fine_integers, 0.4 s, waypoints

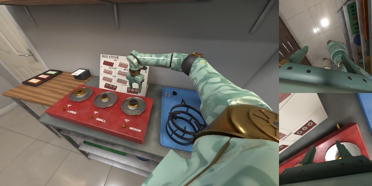R 542 -368 122, 1 0 -100, -97 -25 -1, 66. L 357 354 283, 0 0 -100, 0 -100 0, 110. Base. Head -41 40. Camera 133 -55 518, 58 -50 -64, -65 -76 0
54158,-36762,12225,-24717,19238,-87,6644,35719,35404,28327,31400,14,-10,11000,0,0,0,-7085,6970

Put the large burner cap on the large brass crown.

49503,-44036,11689,-24868,19183,62,6644,35718,35401,28331,31412,14,2,11000,-1,-1,-9,-7082,6970
